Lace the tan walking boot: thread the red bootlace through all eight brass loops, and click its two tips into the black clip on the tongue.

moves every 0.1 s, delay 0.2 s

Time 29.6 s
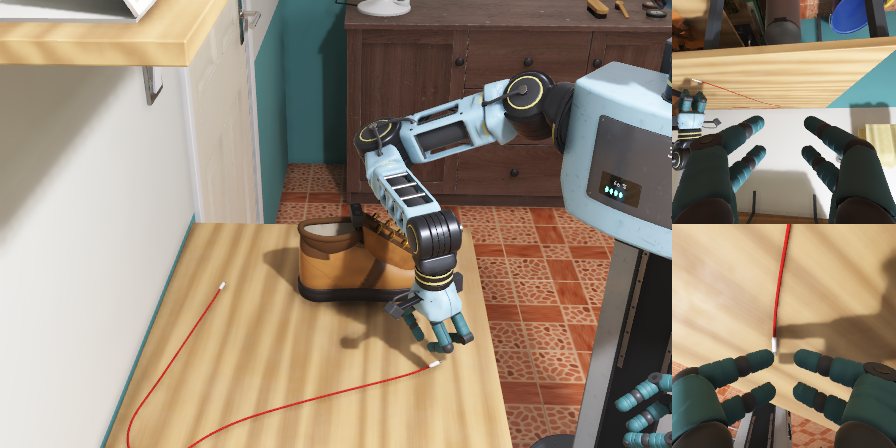C531 R534710506507600504448500585016t519484609i519516609m481516609r481484609e519656580 L582673419415550515483500401040t519528631i519472631m481472631r481528631e703629423

R441481516501488500500
R441482517500488500500
R442485519500488500500
R443488523500487501500
R444491526500486501500
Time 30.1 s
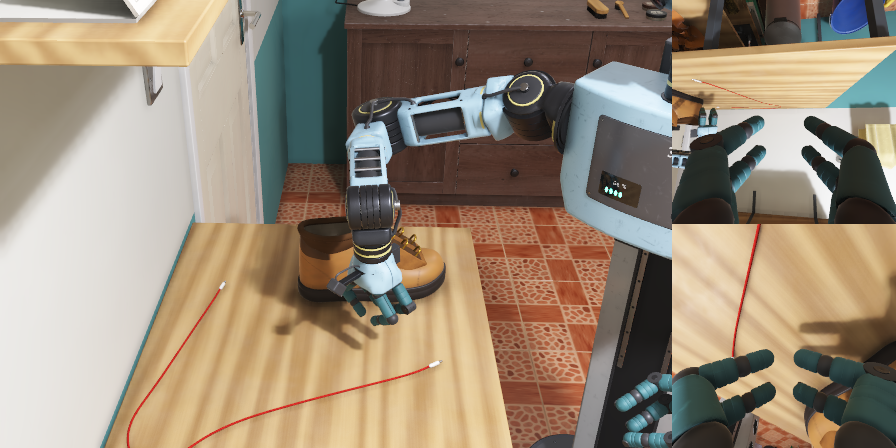C531 R509701513507600506434500575016t519484609i519516609m481516609r481484609e518647585 L582673419415550515483500401040t519528631i519472631m481472631r481528631e703629423

R443494529500486501500
R443496530500486501500
R444497530500485501500
R445497530500485502500
R446497530500486502500
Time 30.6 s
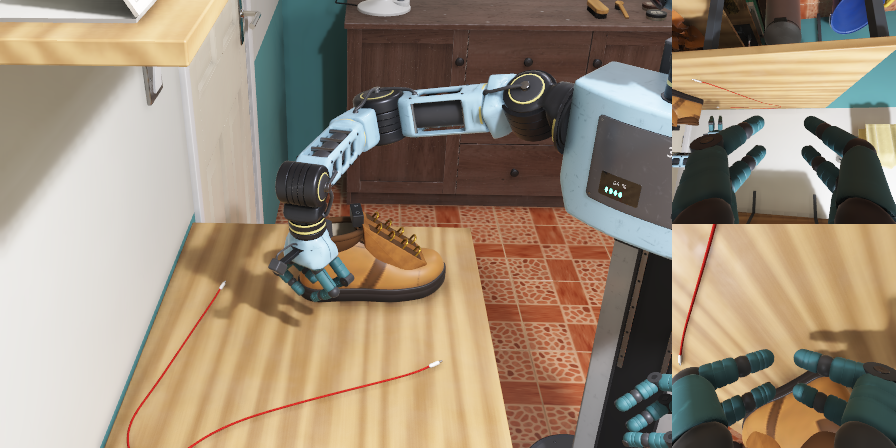C531 R484697525507600507420501560016t519484609i519516609m481516609r481484609e518643588 L582673419415550515483500401040t519528631i519472631m481472631r481528631e703629423

R449500531501487502500
R455503531501488501500
R463508532501490502500
R472513532500493502500
R478517534500494502500
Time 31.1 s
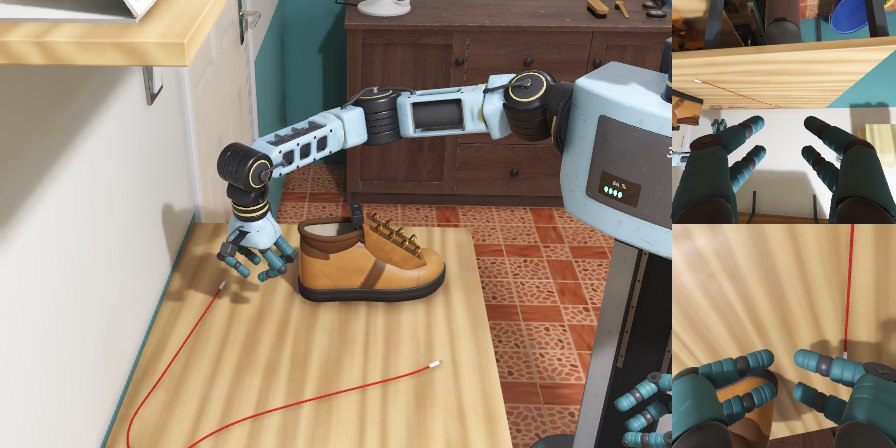C531 R462696537505600508410501543016t519484609i519516609m481516609r481484609e516643584 L582673419415550515483500401040t519528631i519472631m481472631r481528631e703629423

R481518534501495501500
R482519534501495501500
R482519533501496501500
R484519532500496501500
R485517529500497501500
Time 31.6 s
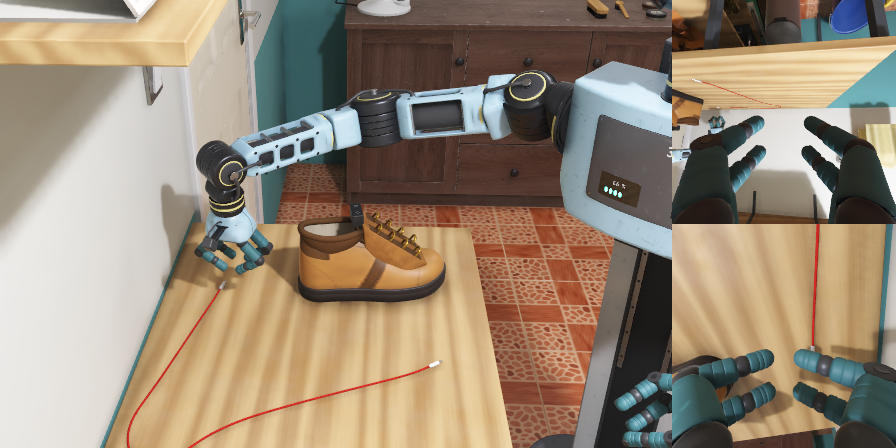C531 R450703553504600508405501533016t519484609i519516609m481516609r481484609e516643583 L582673419415550515483500401040t519528631i519472631m481472631r481528631e703629423

R489514524501497501500
R492509517
R496505510501498501500
hold
hold
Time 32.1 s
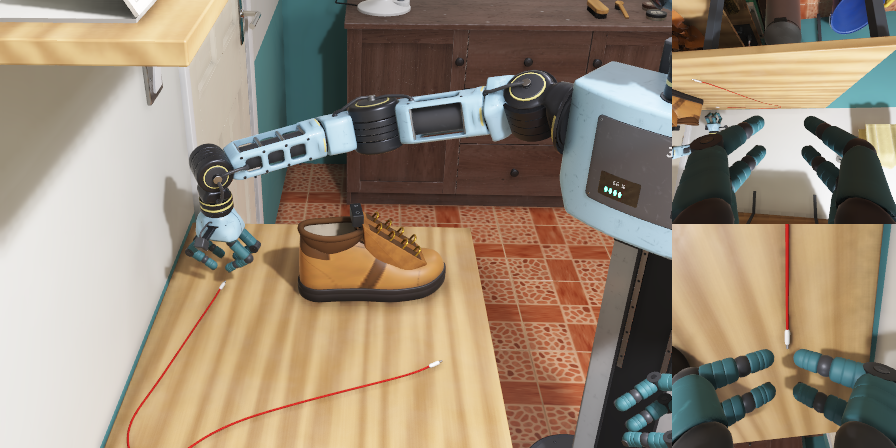C531 R444710565503600508404501528016t519484609i519516609m481516609r481484609e515645580 L582673419415550515483500401040t519528631i519472631m481472631r481528631e703629423

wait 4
R501499500
hold
R501498499
hold
hold
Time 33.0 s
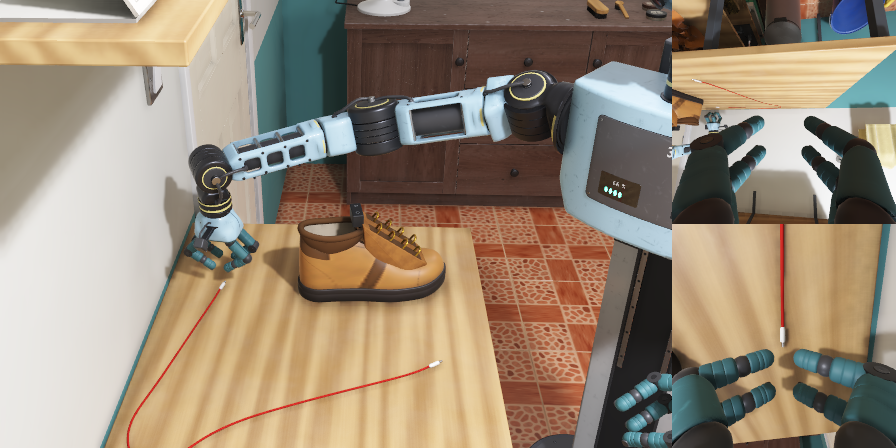C531 R443711566503600509404500527016t519484609i519516609m481516609r481484609e515645579 L582673419415550515483500401040t519528631i519472631m481472631r481528631e703629423

hold
R502505500
R502512500500501501500
R502519500
R502522500499501501500
R502520500
